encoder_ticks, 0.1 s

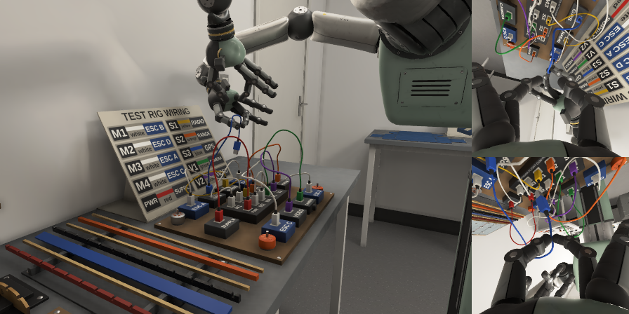R joints 108 2 -129 64 -52 84 -72, 490 37 224, -70 37 -61, -52 -85 8, 0, tips 0 -7 142, 23 103 129, 0 10 144, -23 104 128. L joints 130 49 -113 122 -54 28 11, 468 103 303, 7 -44 -89, 96 28 -7, 24, tips 0 22 145, 23 -102 130, 0 -20 146, -23 -102 129. Torso joints 722. Base. Camera 73 780 317, 49 -85 -21, -87 -50 0
3277,2074,584,2774,1460,3007,1224,0,0,-7,142,23,103,129,0,10,144,-23,104,128,3529,2604,762,3439,1438,2368,2171,24,0,22,145,23,-102,130,0,-20,146,-23,-102,129,722,0,0,2048

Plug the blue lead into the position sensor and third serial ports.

3277,2074,585,2774,1460,3007,1224,0,0,3,138,23,104,128,0,-5,136,-23,104,128,3527,2589,751,3426,1425,2389,2118,24,0,21,145,23,-104,129,0,-20,146,-23,-102,129,722,0,0,2048
